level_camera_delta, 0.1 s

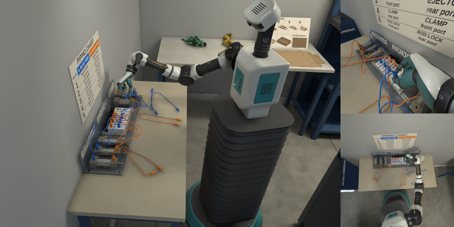R -235 848 1252, 24 82 -52, -91 1 -41, 2, tips 14 35 124, 16 59 125, 6 45 63, -10 43 56, -22 42 51. Base. Camera 1864, 1 61 79, 100 -2 0

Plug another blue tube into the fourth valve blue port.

R474527480486506494498t503511497i501489496m500500500r500500500l500500500 B500500500
